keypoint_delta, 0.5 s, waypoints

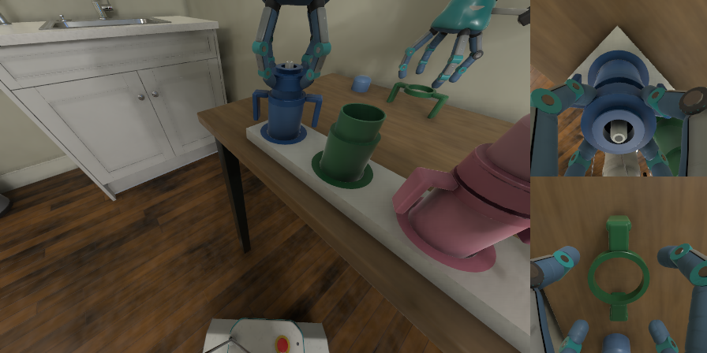R 367 120 442, -1 100 0, -97 -1 26, 86, tips 0 -50 123, 50 0 123, 0 50 123, -50 0 123. L 35 80 300, 0 100 0, 78 0 63, 52, tips 0 33 122, 33 0 122, 0 -33 122, -33 0 122. Base. Camera 999, 0 71 71, 100 0 0

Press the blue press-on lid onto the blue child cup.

R500500500504500499496500501t500500500i500500500m500500500r500500500 L500517499489501491512501510t500474489i464500481m500536482r536500481 B500500500
